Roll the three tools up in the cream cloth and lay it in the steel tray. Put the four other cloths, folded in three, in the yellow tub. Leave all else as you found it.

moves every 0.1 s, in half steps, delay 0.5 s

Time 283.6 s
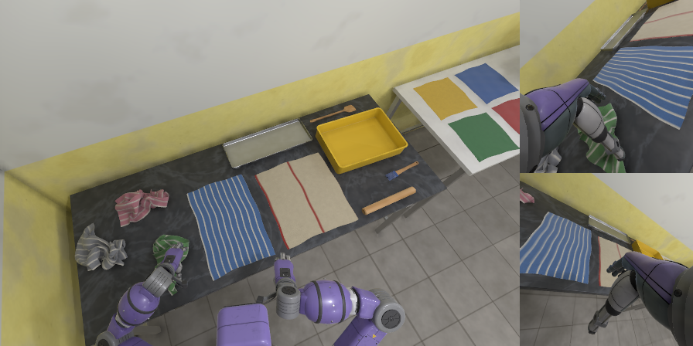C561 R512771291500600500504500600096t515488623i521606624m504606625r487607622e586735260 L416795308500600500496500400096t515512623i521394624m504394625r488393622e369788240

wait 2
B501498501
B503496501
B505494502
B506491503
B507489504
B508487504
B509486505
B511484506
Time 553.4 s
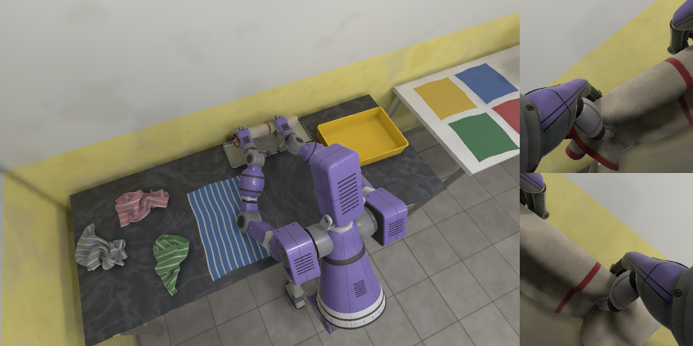C561 R517804490475574562472433569024t515526625i521565625m504566625r487561622e604804416 L474803472475574563528568432028t514475624i521430625m504435625r487433622e481813356

hold
hold
hold
hold
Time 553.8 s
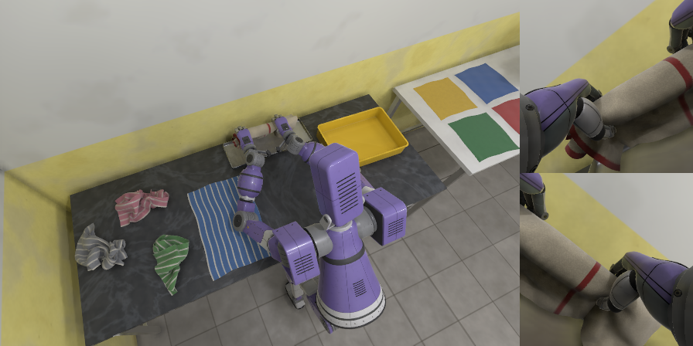C561 R516804490475574562472433568024t515526625i521565625m504566625r487561622e604804416 L474803472475573563528568432028t514475624i521430625m504435625r487433622e479812356

hold
hold
hold
Lt501491499
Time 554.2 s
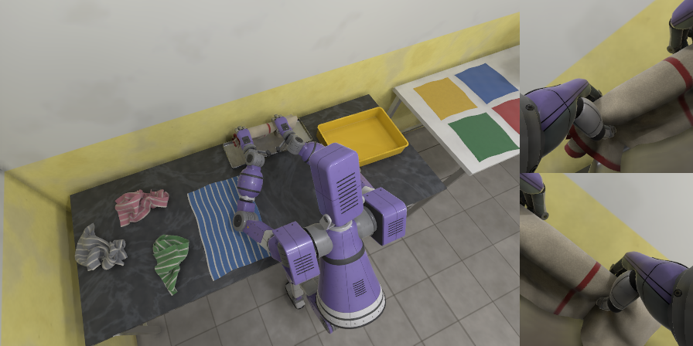C561 R516804490475574562472433568024t515526625i521565625m504566625r487561622e604804416 L474803472475573563528568432028t514475624i521430625m504435625r488434622e479812356

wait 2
Lt501492499i500504500r500502499
Lt501493499m500499500
Lt501494499i500503500r500502499
Lt501495499r500502499
Lr500501499
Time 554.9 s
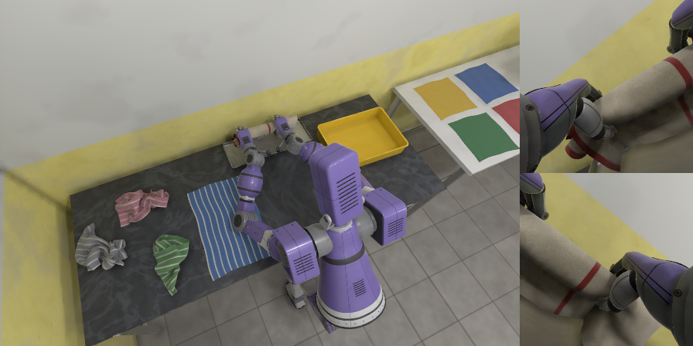C561 R516804490475574562472433568024t515526625i521565625m504566625r487561622e604804416 L474803472475573563528568432028t514476625i521430625m504435625r488434622e479812356

hold
Lt501493499
Lt501491498i500505499
Lt501490498m500501499
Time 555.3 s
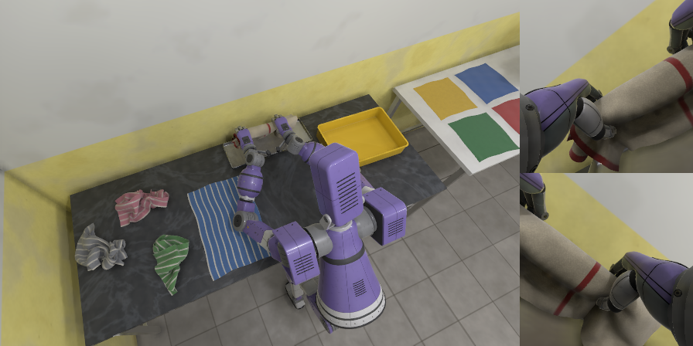C561 R516804490475574562472433568024t515526625i521565625m504566625r487561622e604804416 L474803472475573563528568432030t514477625i521430626m504434625r488433622e479812356

hold
Lt501489498i499506499m500501500
Lt501487497i499507499m500502500
Lt501486497
